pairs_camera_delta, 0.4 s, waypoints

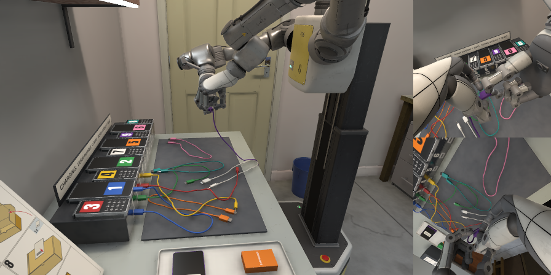R 11 -104 895, 21 58 -79, -5 81 59, 0, tips 18 41 122, 19 60 124, 7 49 68, -11 46 60. L 13 -95 884, -6 77 63, 97 -11 22, 12, tips 16 -30 122, 18 -71 124, 7 -47 80, -11 -43 71. Base. Camera 487, 0 -91 -41

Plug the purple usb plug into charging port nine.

R: position x=+0 y=+0 z=+0 grip=+1 thumb thumb_x=+2 thumb_y=+23 thumb_z=-12 index index_x=+5 index_y=-22 index_z=-13 middle middle_x=+0 middle_y=-1 middle_z=+0 ring ring_x=+0 ring_y=+0 ring_z=+0 | L: grip=-8 thumb thumb_x=+1 thumb_y=-5 thumb_z=+0 index index_x=+1 index_y=+6 index_z=+0 middle middle_x=+0 middle_y=+0 middle_z=+0 ring ring_x=+0 ring_y=+0 ring_z=-1 | base forward=+0 left=+0 turn_left=+0.0
